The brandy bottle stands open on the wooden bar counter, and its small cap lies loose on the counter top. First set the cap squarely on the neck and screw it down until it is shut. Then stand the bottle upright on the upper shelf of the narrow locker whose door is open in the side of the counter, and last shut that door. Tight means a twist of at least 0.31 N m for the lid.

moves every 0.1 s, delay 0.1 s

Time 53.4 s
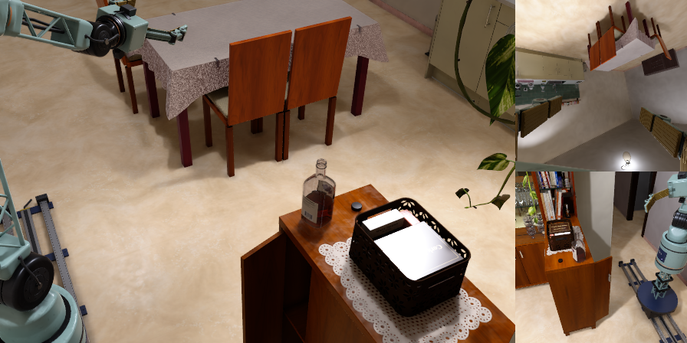C540 R426675648538522590414472543176e352603476

hold
R507503496499501501500
R517506491497503501494
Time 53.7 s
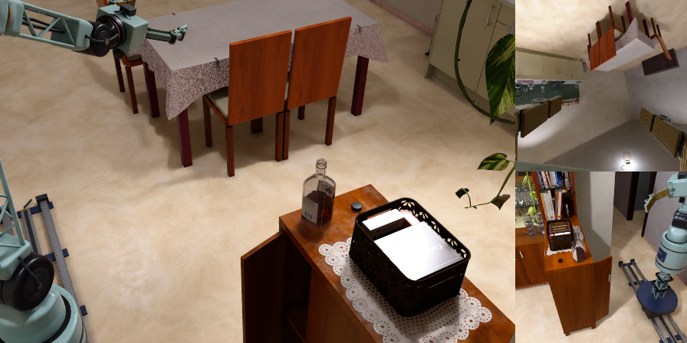C540 R426676648538522590414472543176e352603476

R528510484496505502500
R537514479494506503496
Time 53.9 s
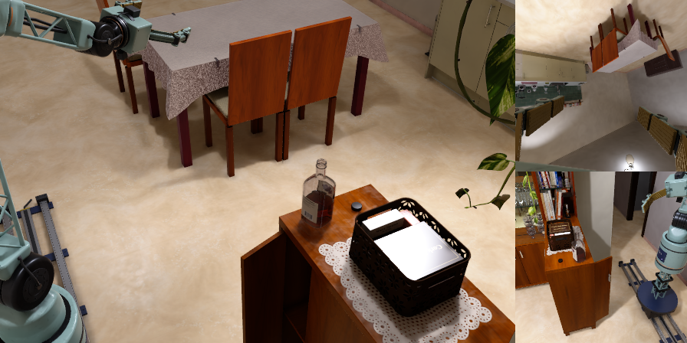C540 R430677645540525588416473546170e352603475

R544516475493508503500
R548517474492509503495
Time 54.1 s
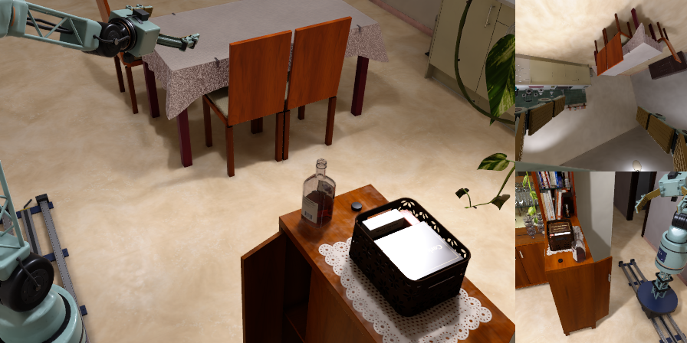C540 R441681639544531584419473552165e353603475

R548518472492509504500
R549518469492509504494
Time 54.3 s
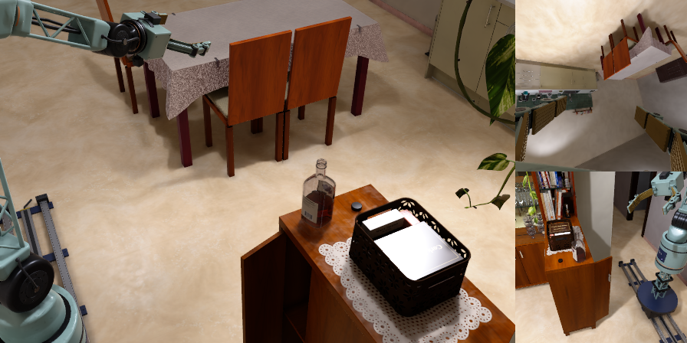C540 R448684635547535581422473557160e353603476

R548518466492509504500
R547517465492510505493
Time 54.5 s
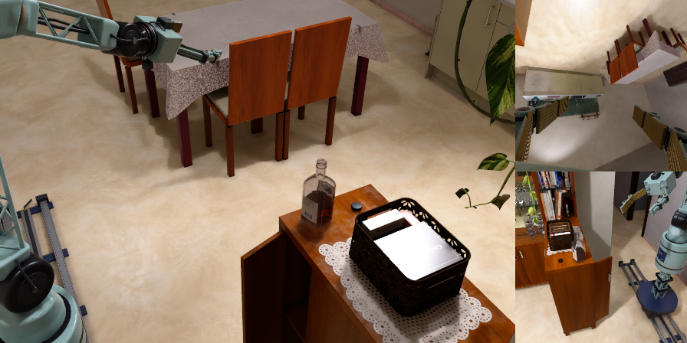C540 R458688629550541576426474562154e354603476

R548517463492510505500
R547516461492509505500
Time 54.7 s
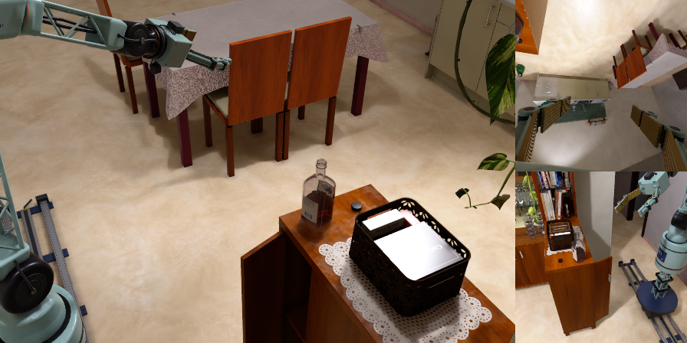C540 R468693620554548569433475570146e356603478

R546516460493509505492
R547516459493509505500
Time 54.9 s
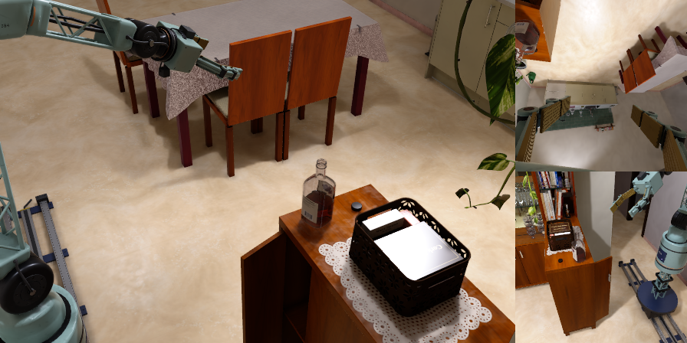C540 R476696613556554563438477575138e358603479

R550520461493509506491
R551521465492509507500
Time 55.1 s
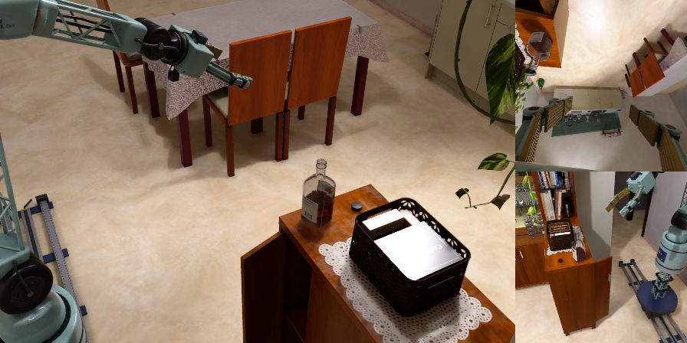C540 R486701605557559558443477579128e361603481

R551522469491508507491
R552524474491508507500
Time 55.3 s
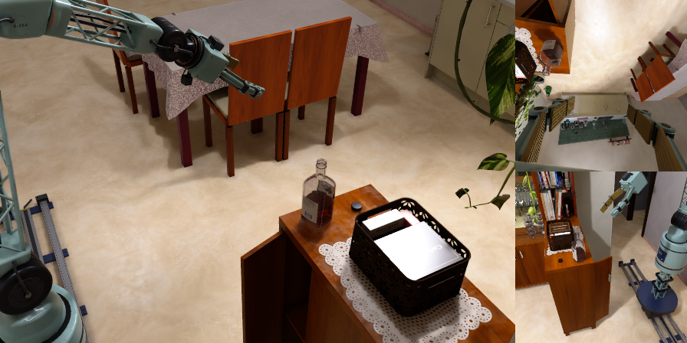C540 R496705599556565551448479583119e367604484

R552526480492508508490
R552527486491508508500
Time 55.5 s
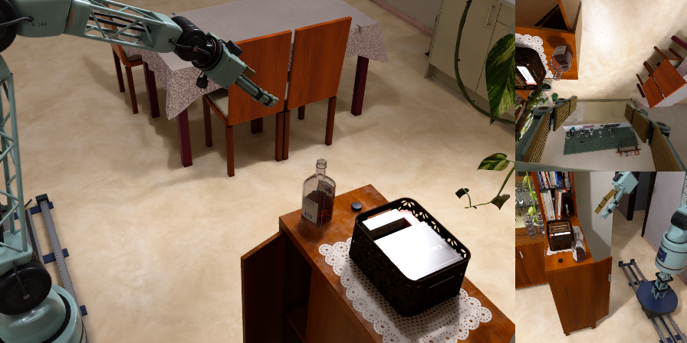C540 R507710595553572545454480586109e375606489

R551527490491507508489
R552527495492506508500
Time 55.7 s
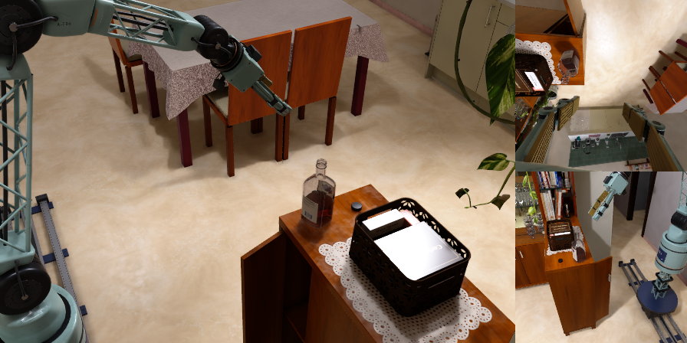C540 R515715593551576540458482589106e381607492

R552527496492505509489
R551528498492505509500
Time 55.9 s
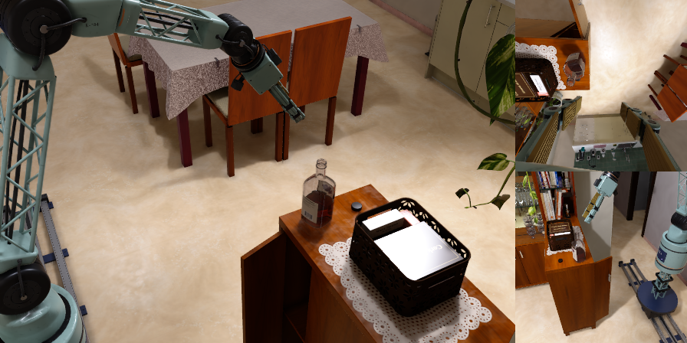C540 R526720591546582533462484591095e392611499

R550529498493505508490
R549530498494504508500
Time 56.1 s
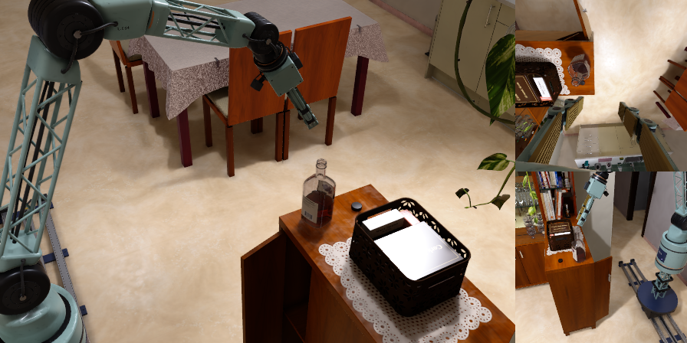C540 R540728591539589526467487594080e411620508

R547532498494504508491
R544535498495503507500
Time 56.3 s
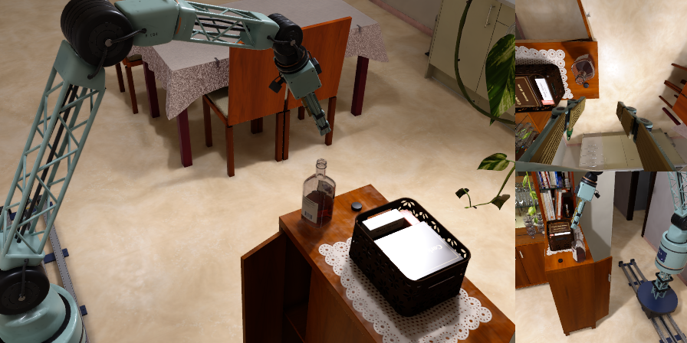C540 R550734590532592520471489595071e424628514

R541538499495503507494
R538539498495503507500
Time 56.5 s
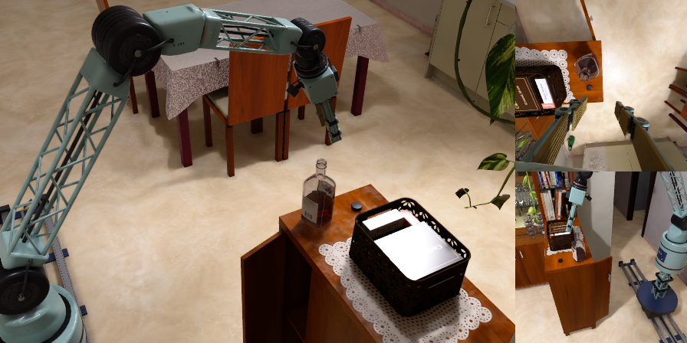C540 R557740589528595517472491596067e430632516

R535543500495502507495
R531546499496502506500
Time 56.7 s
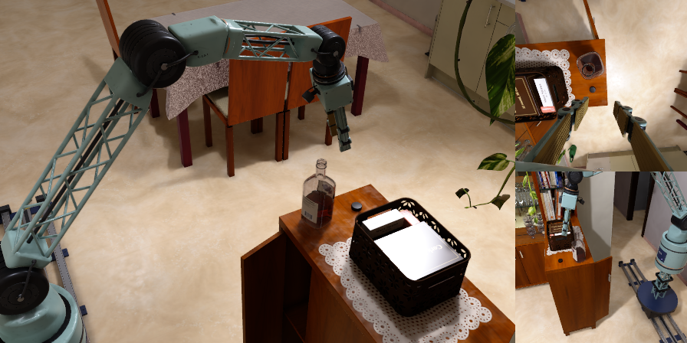C540 R565749589521597513475493597062e442642521

R529549499496502506500
R526552499496502506500
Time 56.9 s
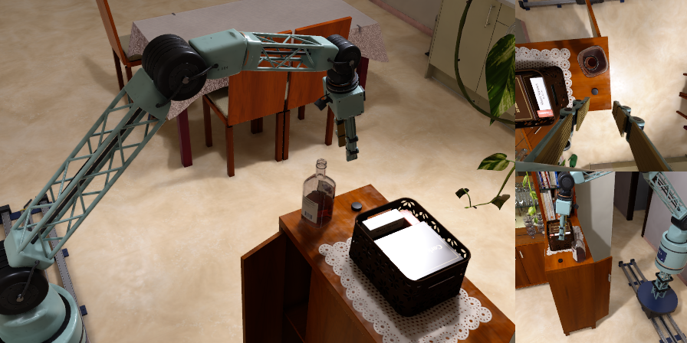C540 R571759588516598509477495597059e453653525

R522554500497501505497
R517554500498501504500
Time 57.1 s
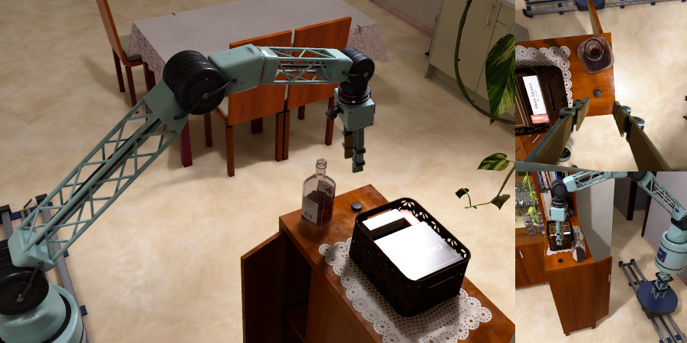C540 R578773588509599505478497598057e466670530

R513553500498501504500
R510549500498500504500
